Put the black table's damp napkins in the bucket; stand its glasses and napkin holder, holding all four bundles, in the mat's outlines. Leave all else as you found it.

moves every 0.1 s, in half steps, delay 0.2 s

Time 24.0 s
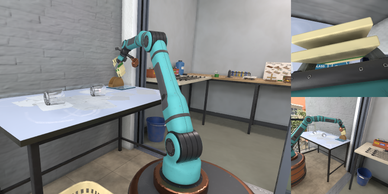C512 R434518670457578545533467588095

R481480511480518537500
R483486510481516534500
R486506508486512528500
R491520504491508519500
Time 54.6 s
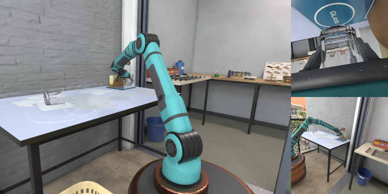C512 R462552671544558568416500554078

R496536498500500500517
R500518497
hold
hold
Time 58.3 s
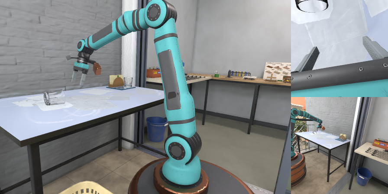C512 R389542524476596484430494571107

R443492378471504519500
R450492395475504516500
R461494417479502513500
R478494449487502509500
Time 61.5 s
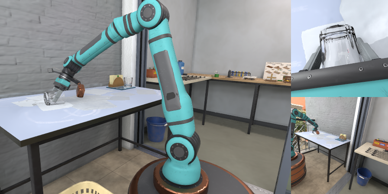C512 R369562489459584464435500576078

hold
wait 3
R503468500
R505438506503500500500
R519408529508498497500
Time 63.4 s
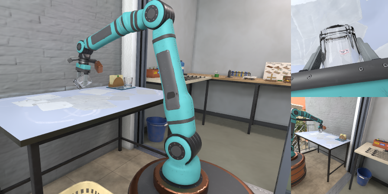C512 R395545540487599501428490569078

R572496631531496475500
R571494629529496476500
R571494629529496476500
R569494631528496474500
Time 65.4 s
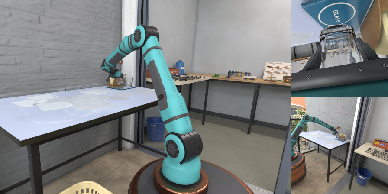C512 R447551647543559568416500554078

hold
hold
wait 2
R499494496
hold
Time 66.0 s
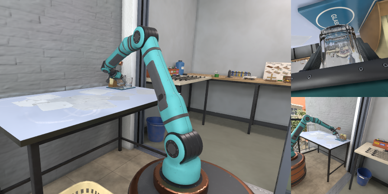C512 R447552648543559568416499554078

hold
hold
R500514503
R500530507
R500540507
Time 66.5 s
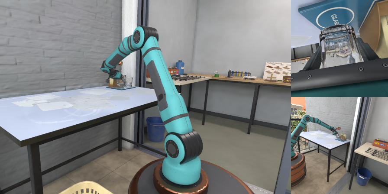C512 R447552648543559568416499554078

R501534504499502498517
R500520500
R499508498500500500500
R500500497
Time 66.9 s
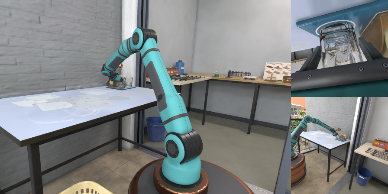C512 R447559649544559568416500554095

hold
hold
hold
R491474484
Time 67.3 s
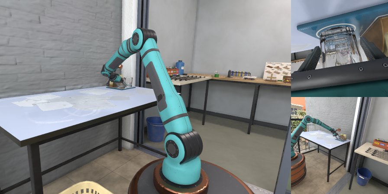C512 R447560649544559568416500554095

R481448467
R464420445499498498500
R455412432495496496500
R442432421485488493500
R433462413476480491500
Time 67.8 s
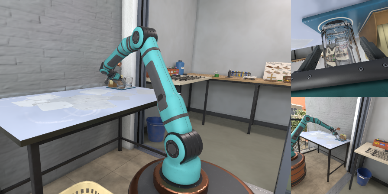C512 R444553645544559568416500554095

R429490411469474488500
R428504412466472488503
R427508415466470488500
R427508415467468489500
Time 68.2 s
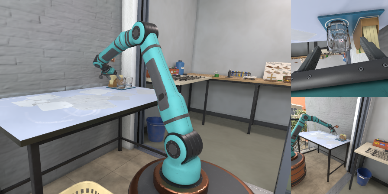C512 R433545630540564565411511544095

R429506413470466490500
R430506415471466491500
R430508415471466491500
R428508416470466493503
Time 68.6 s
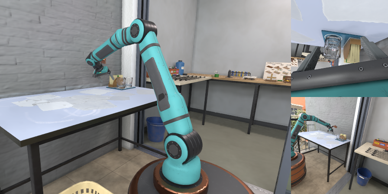C512 R420546616534574558406525523098

R427508415471464494500
R429508413471462494500
R429508413474462495500
R430508415475462496500
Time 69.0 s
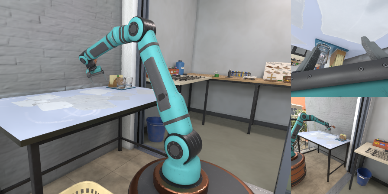C512 R405549599525583550406532494101

R427506415476460498500
R430506415476460498500
R429506413477460499500
R430508415477460499503
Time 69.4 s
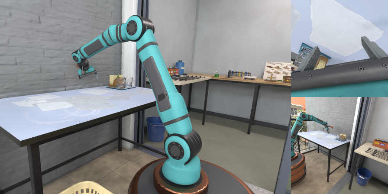C512 R394550586518589543410533470101

R429508413478458501500
R430506415480458503500
R427506415482458503500
R428504416482458503500
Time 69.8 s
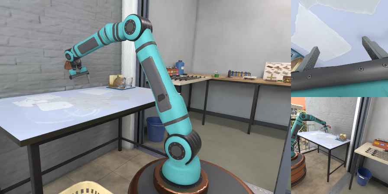C512 R380552569508594533424527441104

R427506415484456505500
R428506416482456506500
R429506413483456507500
R428506416486458508503
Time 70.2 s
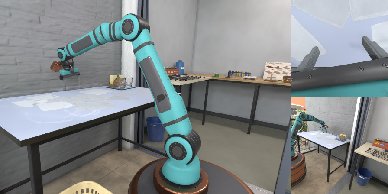C512 R368553556500597525440520423104

R430506415487458509500
R428506416487456509500
R428506416488456511500
R428504416489456513500
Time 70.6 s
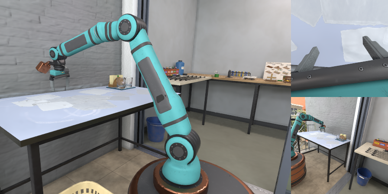C512 R355555540490598515462511408107

R432504418492458513500
R435504421492460513500
R443504433494466512500
R455502446494472509500
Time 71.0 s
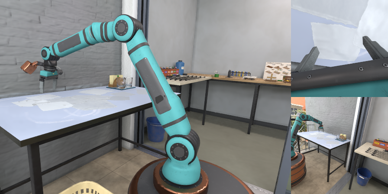C512 R343556525481598506488503401107

R473498467498482507500
R489496486498492504500
hold
hold
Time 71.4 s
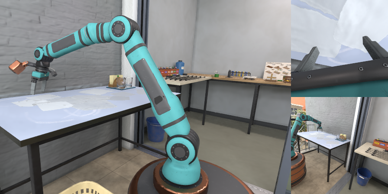C512 R334557515475597499506500400107

R501498502
hold
R502498503
hold
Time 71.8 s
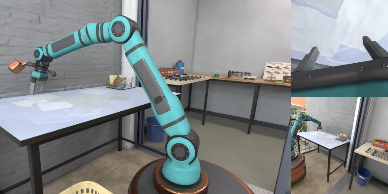C512 R333557515475597498507500400107

hold
hold
R501520502
R500542503
R500554503
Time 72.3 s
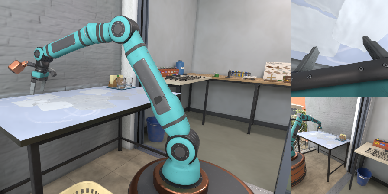C512 R333557515475597498507500400107

R501546502
R503534500
R503524500
R500514500
